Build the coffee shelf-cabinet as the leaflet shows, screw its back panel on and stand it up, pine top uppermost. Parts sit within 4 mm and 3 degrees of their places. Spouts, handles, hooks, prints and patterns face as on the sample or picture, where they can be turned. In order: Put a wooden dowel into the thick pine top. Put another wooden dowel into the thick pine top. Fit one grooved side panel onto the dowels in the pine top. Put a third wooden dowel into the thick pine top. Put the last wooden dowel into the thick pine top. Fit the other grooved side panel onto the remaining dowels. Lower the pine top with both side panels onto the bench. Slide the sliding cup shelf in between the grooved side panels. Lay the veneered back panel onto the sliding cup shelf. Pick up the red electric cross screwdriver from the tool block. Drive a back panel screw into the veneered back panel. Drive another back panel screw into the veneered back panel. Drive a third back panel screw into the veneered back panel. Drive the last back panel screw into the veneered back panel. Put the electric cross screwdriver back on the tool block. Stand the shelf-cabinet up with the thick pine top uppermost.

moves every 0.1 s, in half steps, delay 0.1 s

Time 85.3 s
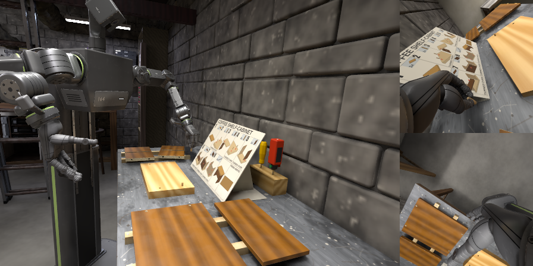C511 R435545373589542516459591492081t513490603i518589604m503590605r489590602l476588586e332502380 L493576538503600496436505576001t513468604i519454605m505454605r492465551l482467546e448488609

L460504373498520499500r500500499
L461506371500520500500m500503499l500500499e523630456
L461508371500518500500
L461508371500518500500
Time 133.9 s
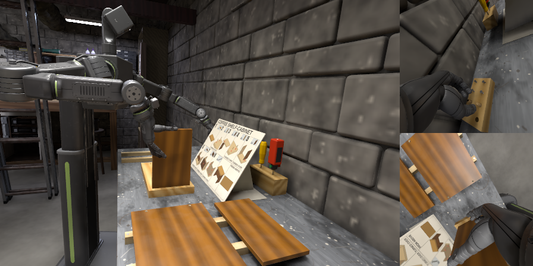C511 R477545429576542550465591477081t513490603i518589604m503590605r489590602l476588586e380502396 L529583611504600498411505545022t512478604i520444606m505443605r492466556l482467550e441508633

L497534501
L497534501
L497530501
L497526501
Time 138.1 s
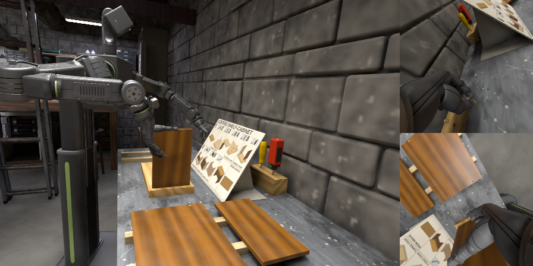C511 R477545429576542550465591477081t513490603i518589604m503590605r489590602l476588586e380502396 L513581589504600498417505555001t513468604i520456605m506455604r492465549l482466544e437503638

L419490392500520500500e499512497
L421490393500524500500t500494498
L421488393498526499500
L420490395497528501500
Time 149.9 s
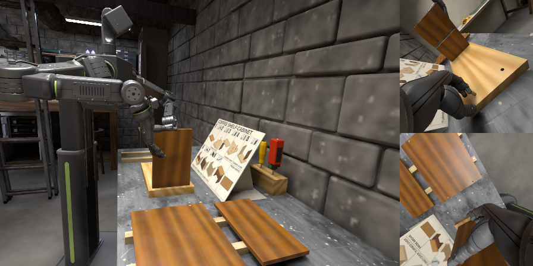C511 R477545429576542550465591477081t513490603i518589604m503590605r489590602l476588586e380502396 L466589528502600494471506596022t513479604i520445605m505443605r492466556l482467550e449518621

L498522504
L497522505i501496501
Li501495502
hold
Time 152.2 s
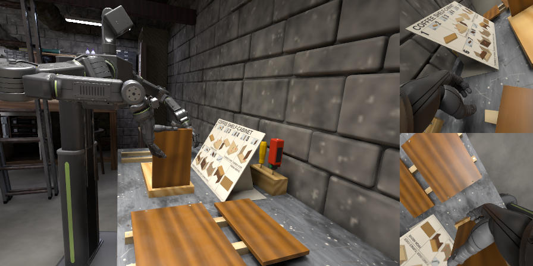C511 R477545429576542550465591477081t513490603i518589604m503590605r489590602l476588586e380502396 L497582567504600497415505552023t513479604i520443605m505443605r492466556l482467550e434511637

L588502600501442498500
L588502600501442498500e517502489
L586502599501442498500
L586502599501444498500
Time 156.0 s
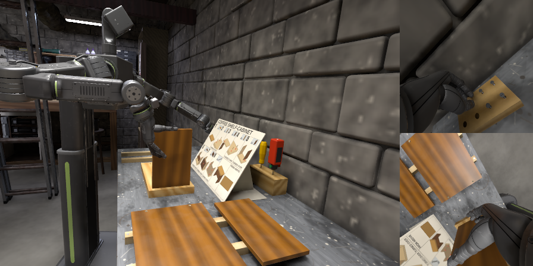C511 R477545429576542550465591477081t513490603i518589604m503590605r489590602l476588586e380502396 L536592613505600502405505468003t513470604i520454605m505453605r492466556l482467550e446517625

Lt500495499i499503499m500502499r500500499
Lt500493498i499503499m500503499r500500497l500500498
Lt500494498
Lt500496499l500500498
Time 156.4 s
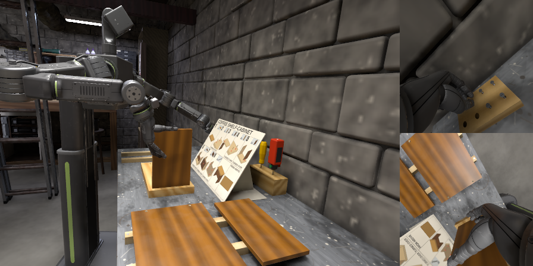C511 R477545429576542550465591477081t513490603i518589604m503590605r489590602l476588586e380502396 L536592613505600502405505468001t513468604i520455605m505454605r492466554l482467549e446517625

Lt500497499i500502499m500502499r500499498l500500498
Lt500498499
Li500501500
Lt500498499m500501499r500500501l500500501
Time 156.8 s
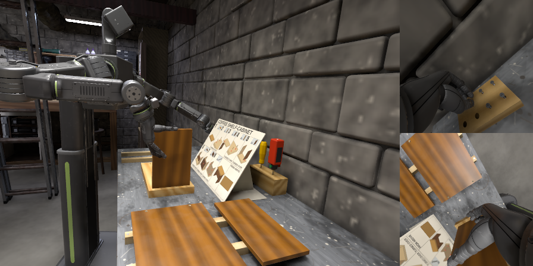C511 R477545429576542550465591477081t513490603i518589604m503590605r489590602l476588586e380502396 L536592613505600502405505468001t513468604i520455605m505455605r492466551l482467546e446517625

Lt500496499i500502500
Lm500502499r499500500l500499500
Lt501495499r500500499
Li499502499
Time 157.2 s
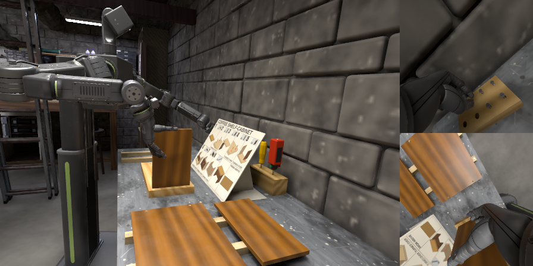C511 R477545429576542550465591477081t513490603i518589604m503590605r489590602l476588586e380502396 L536592613505600502405505468001t513468604i520455605m505454605r492466552l482467547e446517625

Lt500497499
L497496501t500498499i499501499
L497488501t500499500m500501500r500500501
L497476501l501501501
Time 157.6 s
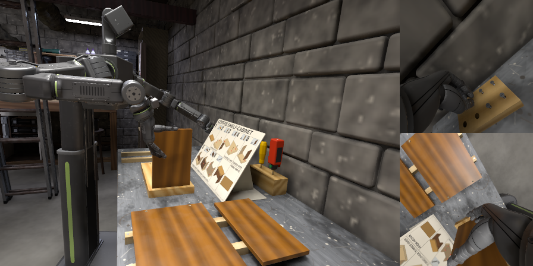C511 R477545429576542550465591477081t513490603i518589604m503590605r489590602l476588586e380502396 L536592613505600502405505468001t513468604i520455605m505454605r492466551l482466546e446517625

L500466500t500496499m500502499
L495460497500502500500i500501500
L478460486500512500500t500497499m500501499
L455464474500526500500t500498500m500501500
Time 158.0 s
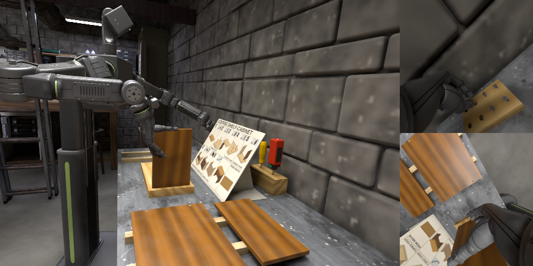C511 R477545429576542550465591477081t513490603i518589604m503590605r489590602l476588586e380502396 L536587613505600502405505468001t513468604i520455605m505455605r492466552l482467547e446515626

L428472453500542500500t500499500
L405480437500556500500i500501500m500501500r500500501
L392486421497564501500l500500501
L390488413497566501500
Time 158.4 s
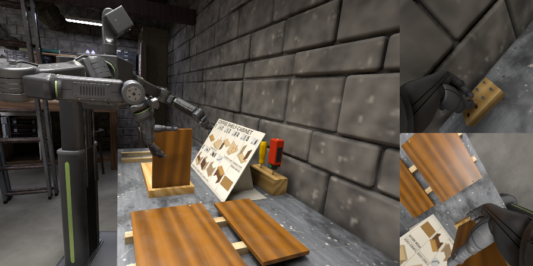C511 R477545429576542550465591477081t513490603i518589604m503590605r489590602l476588586e380502396 L526582606505600502401506488001t513469605i520455605m505454605r492466552l482467547e438511635

L393488408497566501500t500499500r500500501e461472531
L396488405499566502500l500500501e470476523
L398490402499568502500r500500501e481480515
L400492398499568502500e491486509
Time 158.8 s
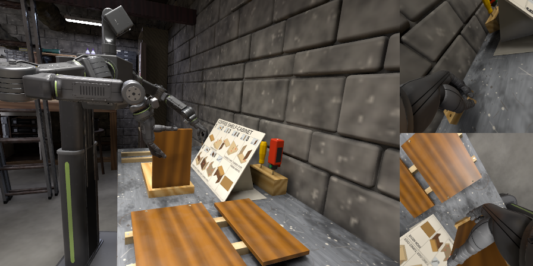C511 R477545429576542550465591477081t513490603i518589604m503590605r489590602l476588586e380502396 L508580590506600499404506527002t513469605i520455606m505454605r492466554l482467548e430507641

L404492395499568502500
L404494394499568502500
L407494393497568501500
L410496392497568501500
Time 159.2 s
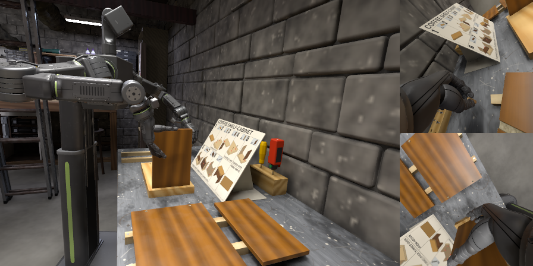C511 R477545429576542550465591477081t513490603i518589604m503590605r489590602l476588586e380502396 L492578573504600498422505562002t513469605i520455606m505454605r492466554l482467549e429505642

L412498393499568502500
L412500393499568502500i500500499
L412504396499568502500
L414506396499568502500t500499499e571504447
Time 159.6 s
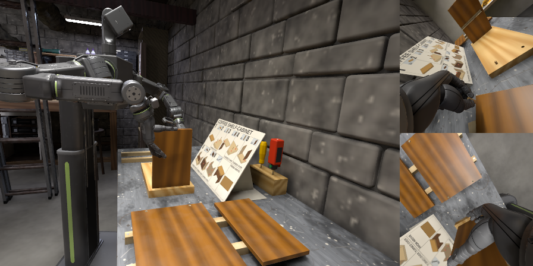C511 R477545429576542550465591477081t513490603i518589604m503590605r489590602l476588586e380502396 L477578554503600496452505588002t513469605i520455605m505454605r492466554l482467549e435506638

L416508397499568502500r500500501e576506436
L416512402500566500500e579504426
L419516405500566500500i500500501e578508416
L418518410500566500500t500496499i500502500m500502499r500500499
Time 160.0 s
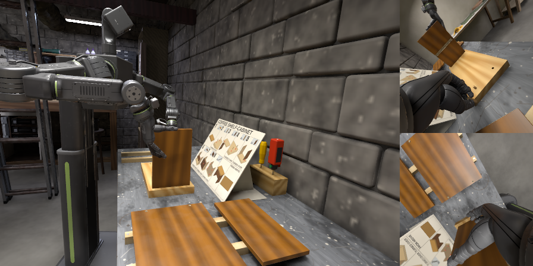C511 R477545429576542550465591477081t513490603i518589604m503590605r489590602l476588586e380502396 L463579537501600495490505599002t513469604i520455605m505454605r492466555l482467549e447507628

L423520419499564502500t500495499r500500498l500500499
L427520428499560502500t500496499i499502499l500500498
L441518444497548501500t500497499r500500498
L455514461498536499500t500498500
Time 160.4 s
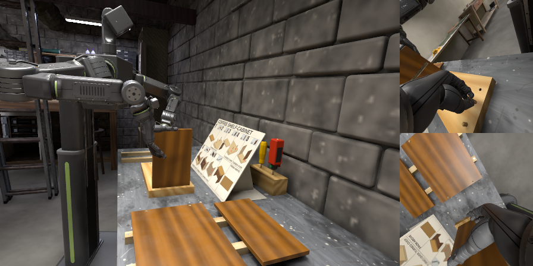C511 R477546429576542550465591477081t513490603i518589604m503590605r489590602l476588586e380502396 L450583522499600496529504596001t513468604i520455605m505454605r492466553l482467548e459509613

L473508479498520499500t500499500i500501500
L487504491500510500500m500501499r500500501l500500501
hold
hold
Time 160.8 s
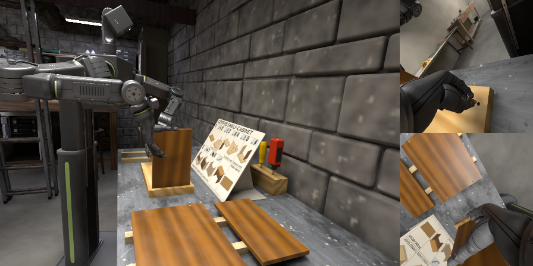C511 R477545429576542550465591477081t513490603i518589604m503590605r489590602l476588586e380502396 L444585516498600496544505590001t513469605i520455605m505454605r492466552l482467547e463511605

Lt500499499m500501500r500500501l501500501
hold
L497504501i499500500
L497508501t500499500
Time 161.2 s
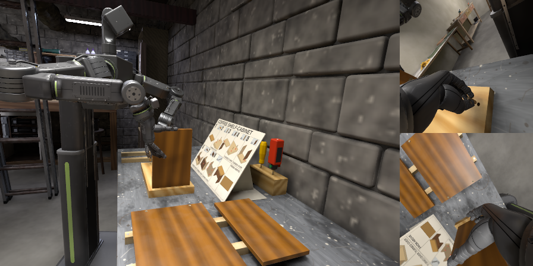C511 R477545429576542550465591477081t513490603i518589604m503590605r489590602l476588586e380502396 L444585516498600496544505590001t513469604i520455605m506454605r492466554l482467549e463511605

L497512501t500498500
L497512501t500497499i500501499
hold
L499504502t500498500i500501500
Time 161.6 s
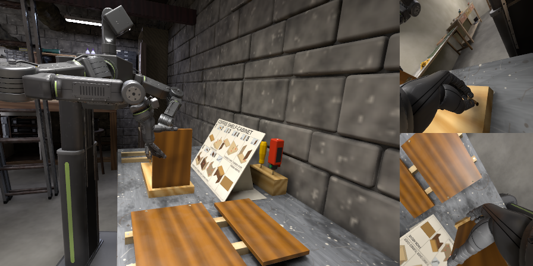C511 R477545429576542550465591477081t513490603i518589604m503590605r489590602l476588586e380502396 L444587516498600496544505590001t513469604i519455605m506454605r492466554l483467549e463512604

L499502502t500498500
Lt500496499i500502500m500502499r500500499l500500499
Lt500497499
Lt500498499
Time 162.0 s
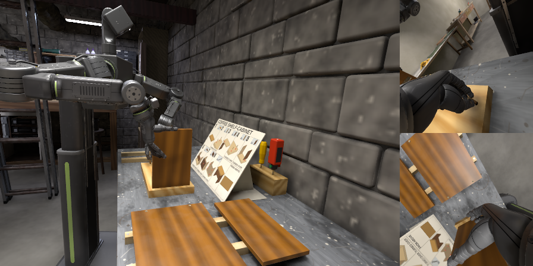C511 R477545429576542550465591477081t513490603i518589604m503590605r489590602l476588586e380502396 L444587516498600496544505590001t513469605i520455606m506454605r492466554l482467548e462512604

Li500501499m500501499
Lt500499500
L497500501l500500501
L497502501m500501500r500500501
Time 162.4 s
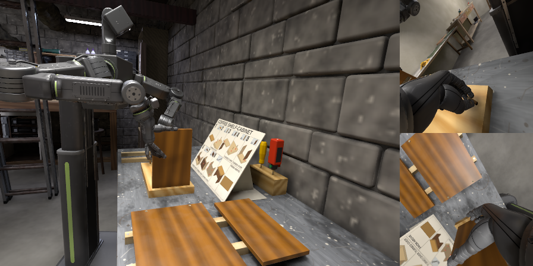C511 R477545429576542550465591477081t513490603i518589604m503590605r489590602l476588586e380502396 L444588516498600496544505590001t513469604i520455605m506454605r492466553l482467548e462512604

L497504501
L497506501
L497508501i500500501
L499508502
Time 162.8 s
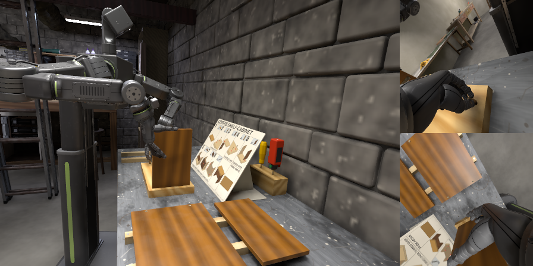C511 R477545429576542550465591477081t513490603i518589604m503590605r489590602l476588586e380502396 L444588516498600496544505590001t513469605i520455605m506454605r492466554l482467549e462513604

L499510502
L499508502i499501499
hold
hold
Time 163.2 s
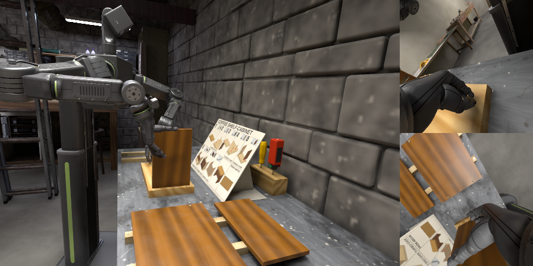C511 R477545429576542550465591477081t513490603i518589604m503590605r489590602l476588586e380502396 L444590516498600496544505590001t513469605i520455606m506455605r492466554l482467549e462514603

Lm500499500l500500501
hold
Lr500500501
hold
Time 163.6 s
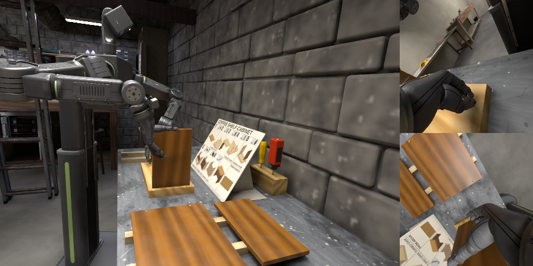C511 R477545429576542550465591477081t513490603i518589604m503590605r489590602l476588586e380502396 L444590516498600496544505590002t513469605i520455605m506454605r492466554l482467549e462514603

L496498503
L498496504
L500494504
L503494504
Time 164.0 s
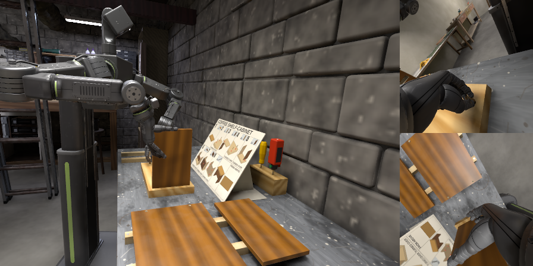C511 R477545429576542550465591477081t513490603i518589604m503590605r489590602l476588586e380502396 L444590516498600496544505590002t513469605i520454605m506454605r492466555l482467550e462514603

L503496504
L503500504m500501500
L501504503
hold
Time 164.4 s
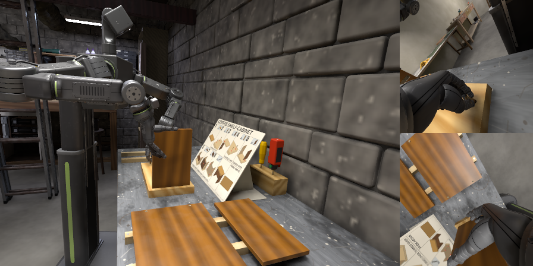C511 R477545429576542550465591477081t513490603i518589604m503590605r489590602l476588586e380502396 L444589516498600496544505590002t513469605i520454605m506454605r492466555l482467550e462513604

L497506501
L497506501
L497508501
L497508501
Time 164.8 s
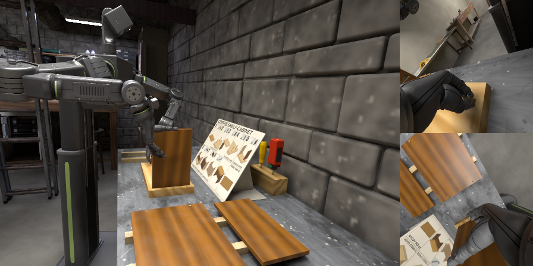C511 R477545429576542550465591477081t513490603i518589604m503590605r489590602l476588586e380502396 L445590516498600496544505590002t513469605i520454605m506454605r492466555l482467550e462514604

hold
hold
hold
Lt500500499i500501500
Lt500500499
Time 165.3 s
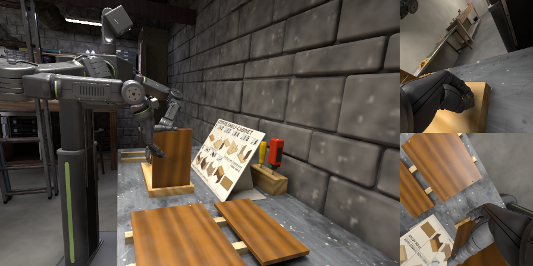C511 R477545429576542550465591477081t513490603i518589604m503590605r489590602l476588586e380502396 L444591516498600496544505590002t513469604i520454606m506455605r492466555l482467550e462515603

Lt500501500i500499500m500499500
Lt500501501m500498500
Lt500502501i500498500m500497500
Lt500503500i500497500m500497500
Lt500506500i500493500m500494500
Lt500507499i500491499m500492500
Lt500506500i500493500m500493500
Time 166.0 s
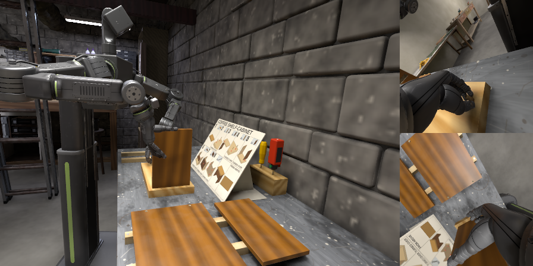C511 R477545429576542550465591477081t513490603i518589604m503590605r489590602l476588586e380502396 L445591516498600496544505590009t513473605i520450606m506450605r492466555l482467550e462515603

Lt500503500
hold
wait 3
L498496504
L498484504e505486498
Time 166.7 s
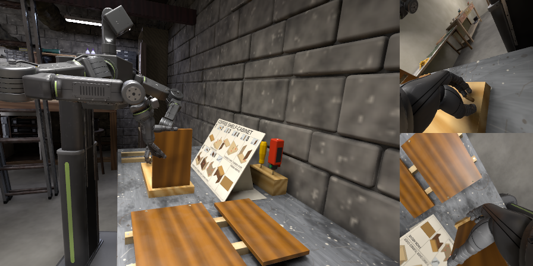C511 R477545429576542550465591477081t513490603i518589604m503590605r489590602l476588586e380502396 L444591516498600496544505590022t513478605i520443606m506443605r492466555l482467550e462515603

L499470502
L497460501
L499460502
L503470506
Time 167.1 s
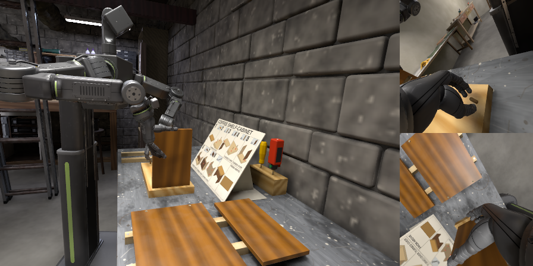C511 R477545429576542550465591477081t513490603i518589604m503590605r489590602l476588586e380502396 L445586516498600496544505590022t513478605i520443606m506443605r492466555l482467550e463512604

L510486512
L512496515
L512502515
L508502511
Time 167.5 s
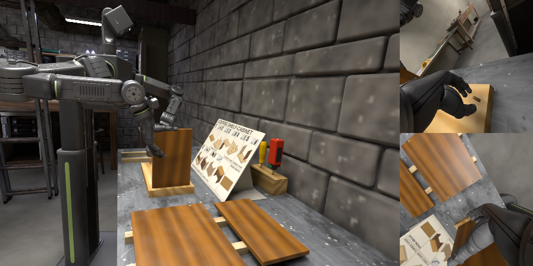C511 R477545429576542550465591477081t513490603i518589604m503590605r489590602l476588586e380502396 L446584518498600496544505590022t513478605i520443606m506443605r492466555l482467550e463509606

hold
hold
L499500502
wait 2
L501502503
L501504503
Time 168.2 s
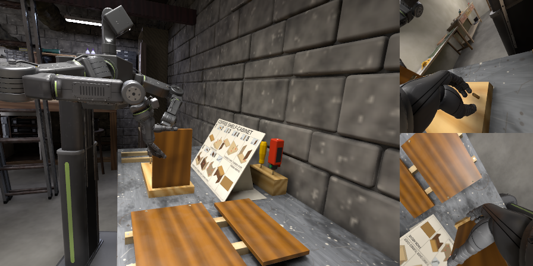C511 R477545429576542550465591477081t513490603i518589604m503590605r489590602l476588586e380502396 L447584519498600496544505590022t513478605i520443606m506443605r492466555l482467550e462509607

L501508503
L499510502
L499512502
L497512501
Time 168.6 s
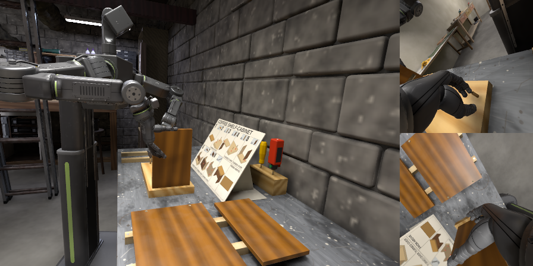C511 R477545429576542550465591477081t513490603i518589604m503590605r489590602l476588586e380502396 L448586519498600496544505590022t513478605i520443606m506443605r492466555l482467550e462510607

L497514501
L496516503
L498518504
L498520504
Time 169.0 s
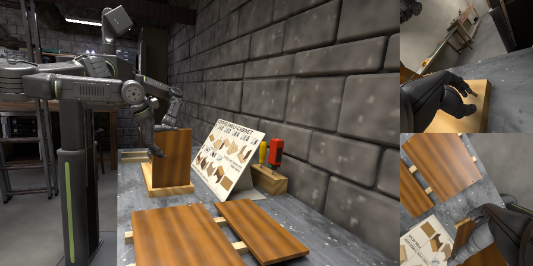C511 R477545429576542550465591477081t513490603i518589604m503590605r489590602l476588586e380502396 L448588519498600495544505590022t513478605i520444605m506443605r492466555l482467550e462511606

L498520504
L499518502
L498516504i500499500
L500518504
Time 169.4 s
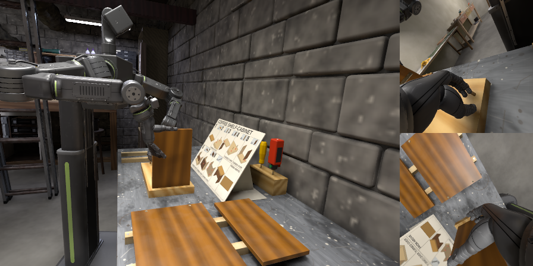C511 R477545429576542550465591477081t513490603i518589604m503590605r489590602l476588586e380502396 L448589519497600495544506590021t513478605i520444605m506443605r492466555l482467550e461513606

L500518504
hold
Li500498502
Li500497502
hold
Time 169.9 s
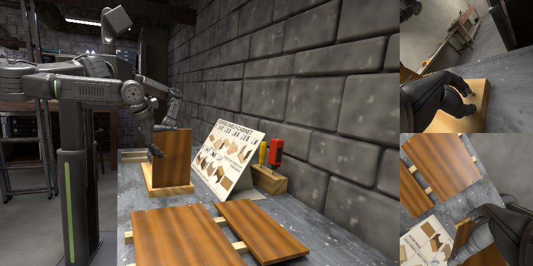C511 R477545429576542550465591477081t513490603i518589604m503590605r489590602l476588586e380502396 L447590518497600494544506590021t513478605i520445604m506443605r492466555l482467550e461513606

L502514505i500496502
L502496505i500496503
L502474505e507476504
L500448504i500496502e509462509
L496428503i500500499e510450512
L496426503i500502499
